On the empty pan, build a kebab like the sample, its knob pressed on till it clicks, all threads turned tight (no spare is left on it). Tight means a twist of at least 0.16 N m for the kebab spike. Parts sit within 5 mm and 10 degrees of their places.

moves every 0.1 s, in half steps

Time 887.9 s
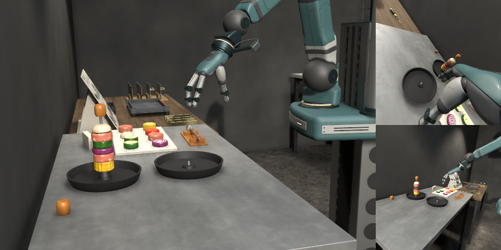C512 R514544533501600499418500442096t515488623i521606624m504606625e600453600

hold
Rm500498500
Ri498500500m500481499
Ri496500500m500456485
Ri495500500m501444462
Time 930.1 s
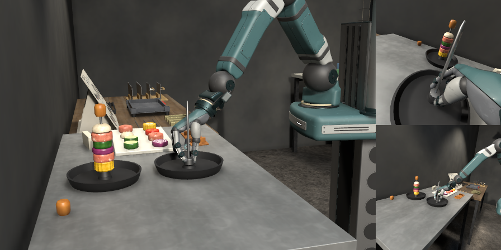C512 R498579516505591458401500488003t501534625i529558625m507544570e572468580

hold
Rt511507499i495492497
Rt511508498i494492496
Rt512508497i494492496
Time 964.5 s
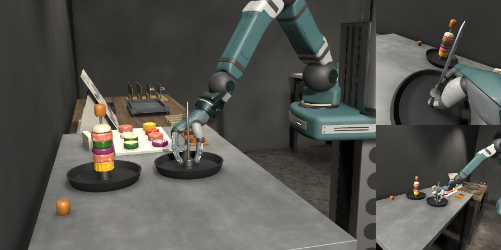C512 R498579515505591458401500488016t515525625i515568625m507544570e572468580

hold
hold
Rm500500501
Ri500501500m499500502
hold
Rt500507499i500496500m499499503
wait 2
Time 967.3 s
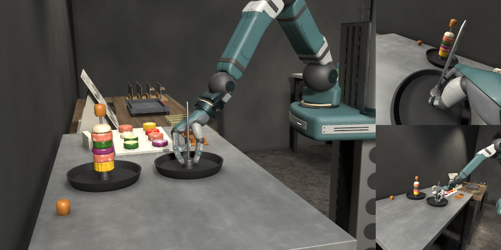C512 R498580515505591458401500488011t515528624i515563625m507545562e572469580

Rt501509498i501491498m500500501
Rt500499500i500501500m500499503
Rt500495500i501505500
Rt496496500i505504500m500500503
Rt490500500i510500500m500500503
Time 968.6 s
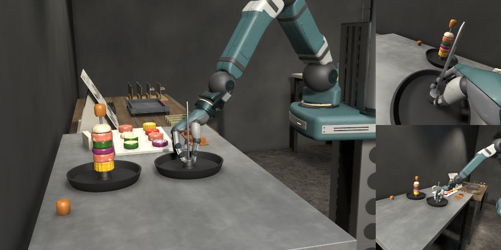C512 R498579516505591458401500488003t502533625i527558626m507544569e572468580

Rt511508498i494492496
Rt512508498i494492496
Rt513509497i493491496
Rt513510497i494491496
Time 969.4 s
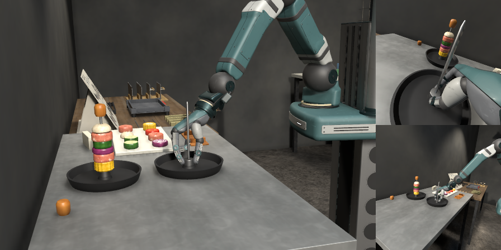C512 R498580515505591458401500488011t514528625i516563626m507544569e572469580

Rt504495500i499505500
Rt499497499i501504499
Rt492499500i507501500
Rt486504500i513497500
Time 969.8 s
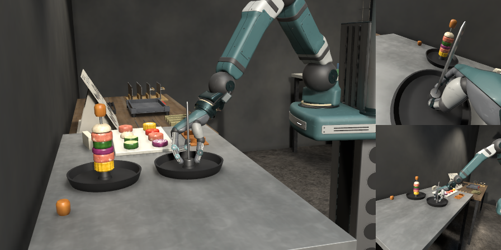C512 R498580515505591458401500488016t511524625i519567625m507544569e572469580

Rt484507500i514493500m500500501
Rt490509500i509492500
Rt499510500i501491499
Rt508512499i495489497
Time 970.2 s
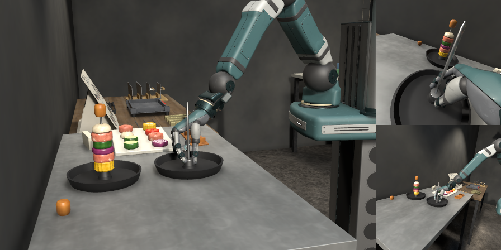C512 R498579515505591458401500488004t499532625i530558625m507544570e572468580

Rt510513498i493488496
Rt511509499i494491497
Rt511507499
Rt512507499i495492497
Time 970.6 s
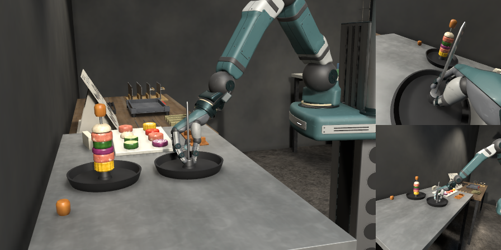C512 R498579515505591458401500488004t503532625i527559626m507544570e572468580

Rt512508498i494492496
Rt512509497i493492496
Rt512510497i493491496
Rt512511496i495490496
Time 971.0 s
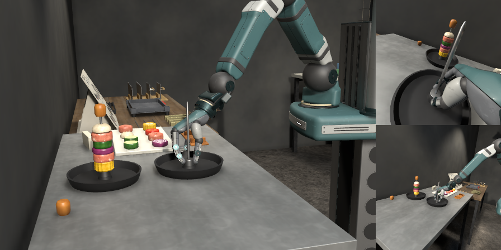C512 R498580515505591458401500488009t509529625i519562625m507544570e572469580

Ri496489497
Rt509513497
Rt505499500i498502500
Rt504496500i499505500
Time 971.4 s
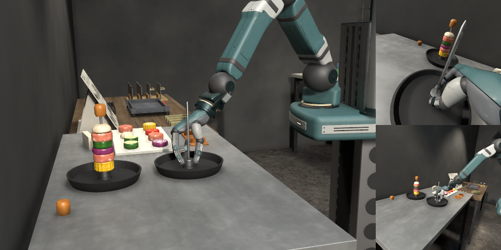C512 R498580515505591458401500488012t514527625i515563626m507544570e572469580

Rt502496500
Rt495498500i504503500
Rt488501500i511499500
Rt485506500i515494500
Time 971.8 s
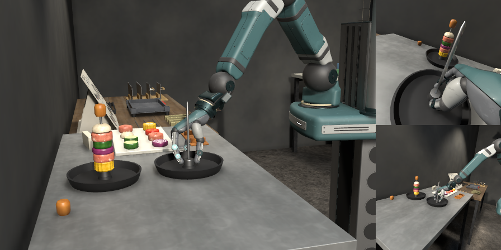C512 R498580515505591458401500488015t508525625i522566626m507544570e572469580

R500500500500500500500t488508500i512492500
Rt496509500i505491499
Rt504511499i497490497
Rt509513498i493488496
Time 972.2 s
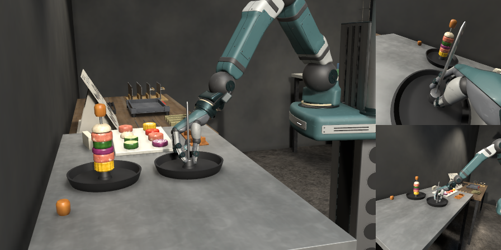C512 R498579515505591458401500488003t501533625i529557625m507544570e572468580

Rt511510499i494491497
Ri494492497
Rt511508499
Rt512508498i494492496
Rt513508498i493492496
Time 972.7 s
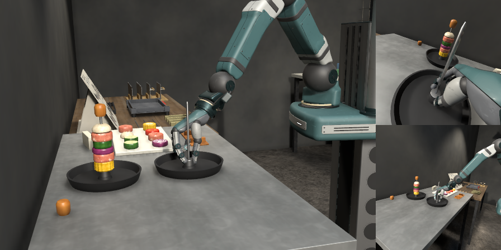C512 R498579515505591458401500488005t502532624i526559625m507544570e572469580

Rt514509497i493492496
Rt515510497i494491496
Ri495490497
Rt515511498
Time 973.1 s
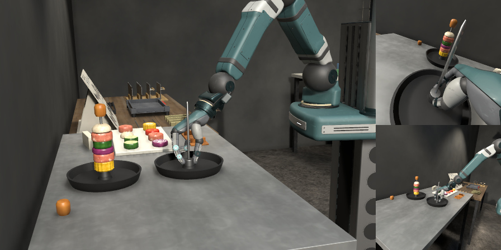C512 R498580516505591458401500488008t506530624i518562625m507544570e572469580

Rt510509498i499490497
Rt508503499i500496498
Rt508496501i500504500
Rt508494501i499506500
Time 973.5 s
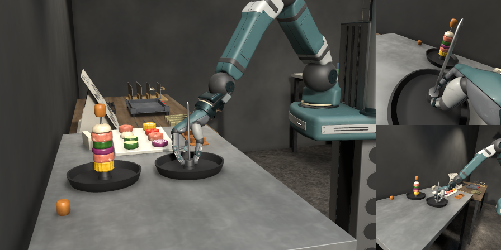C512 R498580515505591458401500488011t510528624i515563625m507544570e572469580

hold
Rt501498500
Ri500501500
hold
hold
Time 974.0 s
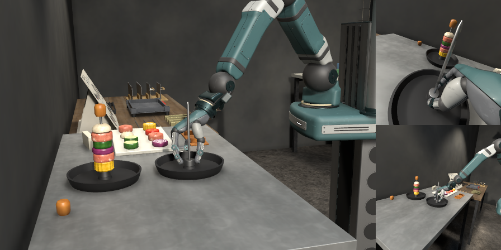C512 R498580515505591458401500488017t515524625i515568625m507544571e572469580

Rt499501500i500501500m500500502
hold
Rt500499500i500503500
R502492499504496501500i500502500m499500502
R501482498506492500500t500506500i500496500m499499502
R501478496511488501500t500506500i500496500
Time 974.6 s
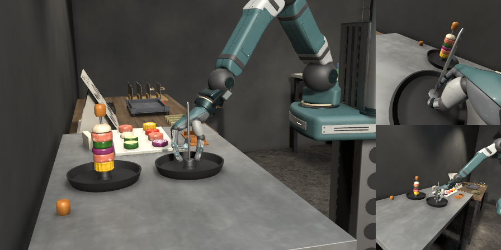C512 R499577515506592462401500484015t515526625i515568625m506544574e573468580

R501482496513484503500t500506500i500495500
R501488496516482504500t500505500i500495500
R501492496516480504500
R501496496514482505500t500502500i500499500
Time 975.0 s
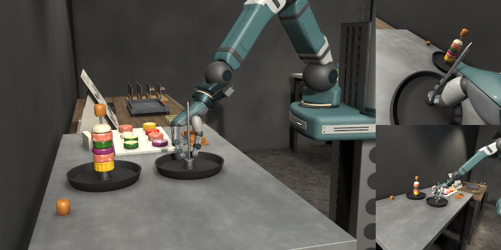C512 R499575515508596474404500471006t515532625i515563625m506543574e574467580

R501498496509488502500t500506498i500495498m500500499
R499500498504494501500t500502499i500498499m501500500
R500500500t500505499i501495499m500500498
Rt500504499i500496499m500500497
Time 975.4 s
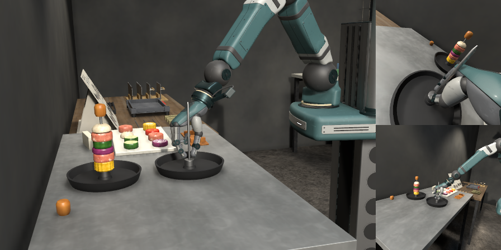C512 R499575514508597477406500467000t515536624i516559624m506543573e574467580

hold
Ri500498500m500500497
Rt500495501i500503501m500500502
Rt500498501i499505502m500500504
Rt500502500i500501500m500500502
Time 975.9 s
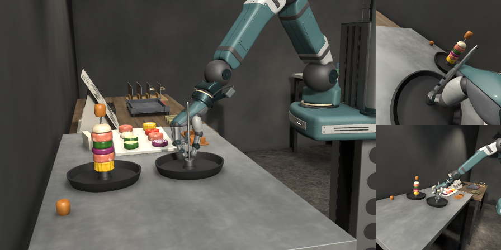C512 R499575514508597477406500467001t515535624i516559625m506543572e574467580

Rt500498501i500501501m500500502
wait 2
Rt500498500
hold
Ri499500500
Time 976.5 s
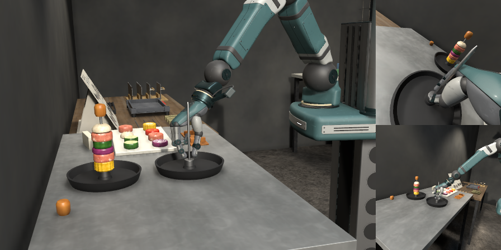C512 R499575514508597477406500467004t515533625i516560626m506543574e574467580

R500506500
R500514500
R500520500
R501520502
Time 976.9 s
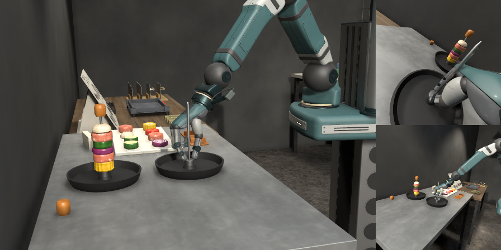C512 R499577514508597477406499467004t515532624i516560625m506543574e573468579

R501526502i500501500
R500532500t499503500i500499500
R501534502t500508498i501493498m500500499
Rt501516495i503485495m500500497
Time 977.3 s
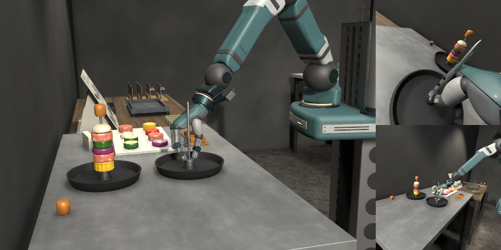C512 R499577514507597476406498467004t516532624i516559625m506543574e573468579

Rt502523491i504479491
Rt501522492m500500497
Rm500500497
Rm500500497
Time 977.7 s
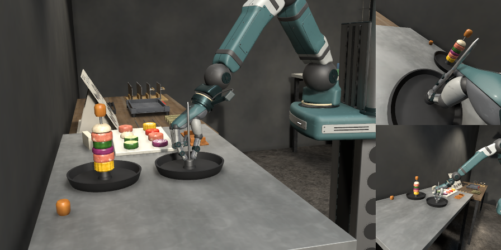C512 R498577515507597476405499467001t520534624i520557625m506543570e572468579

R503532495
Rm500500497
hold
R503532495499502496500
R503532497495508495500t498521492m500500497
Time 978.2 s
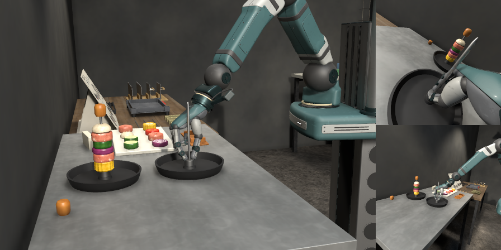C512 R498577515507596474405499470001t519534624i520557625m506543566e572468579

R503532497490512494500
R503532497486516493500
R504532499484518494500m500501498
R502532499482520494500
